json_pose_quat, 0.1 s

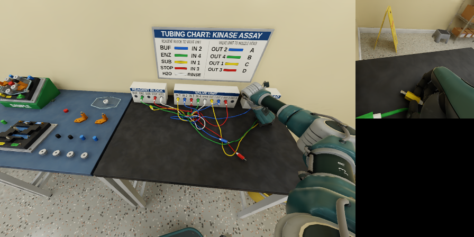R 495 -590 -4, 20 -25 -95, -88 -47 -7, 0, tips 19 35 106, 19 57 107, 7 43 65, -10 40 58, -21 40 53. Base. Head -14 46. Camera 131 -24 537, 67 -17 -72, -24 -97 0
{"arm": {"position": [0.495, -0.590, -0.004], "rotation": [0.054, 0.844, -0.512, 0.152], "gripper": 0.000, "thumb": [0.019, 0.035, 0.106], "index": [0.019, 0.057, 0.107], "middle": [0.007, 0.043, 0.065], "ring": [-0.010, 0.040, 0.058], "little": [-0.021, 0.040, 0.053]}, "base": [0.000, 0.000, 0.000], "head": [-0.245, 0.803]}

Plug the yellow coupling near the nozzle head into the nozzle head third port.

{"arm": {"position": [0.493, -0.586, -0.004], "rotation": [0.053, 0.844, -0.512, 0.152], "thumb": [0.021, 0.056, 0.094], "index": [0.023, 0.038, 0.095], "middle": [0.007, 0.044, 0.063], "ring": [-0.010, 0.041, 0.057], "little": [-0.021, 0.041, 0.052]}, "head": [-0.247, 0.802]}
